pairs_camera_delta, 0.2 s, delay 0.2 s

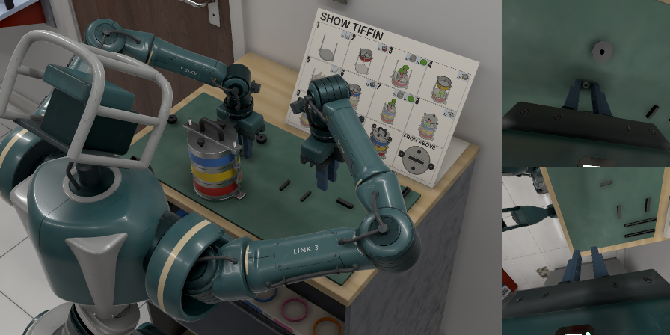R 148 23 1406, 6 73 68, 63 -55 54, 20. L -20 -42 1754, 6 73 68, 77 40 -50, 21. Base. Camera 1177, -6 -73 -68

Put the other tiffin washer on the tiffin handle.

R: position x=+0 y=+0 z=+0 | L: position x=+0 y=+1 z=+1 rotation rx=-0.1 ry=+0.0 rz=+0.0 grip=-21 | base forward=+0 left=+0 turn_left=+0.0
